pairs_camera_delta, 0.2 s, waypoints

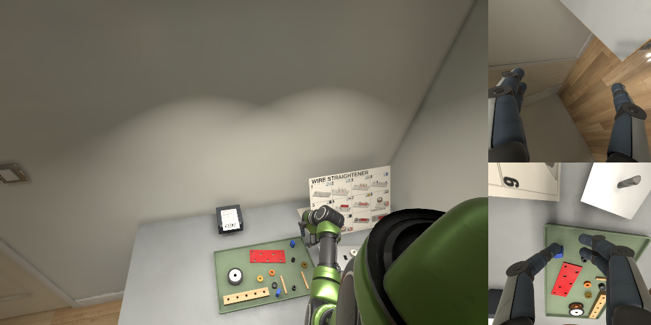R 272 329 996, 0 78 63, 40 58 -71, 28, tips 0 -23 146, 12 22 147, -12 22 146. L -427 511 536, -48 16 86, 44 90 7, 126, tips 0 75 145, 12 -74 147, -12 -74 147. Base. Camera 1771, 0 -77 -63

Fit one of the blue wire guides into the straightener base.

R: position x=-44 y=+3 z=+15 rotation rx=+0.4 ry=-2.7 rz=-2.2 grip=-1 thumb thumb_x=+0 thumb_y=+0 thumb_z=+0 index index_x=+0 index_y=+0 index_z=+0 middle middle_x=+0 middle_y=+0 middle_z=+0 | L: position x=+0 y=+0 z=+0 rotation rx=+0.1 ry=+0.1 rz=-0.1 | base forward=+0 left=+0 turn_left=+0.0
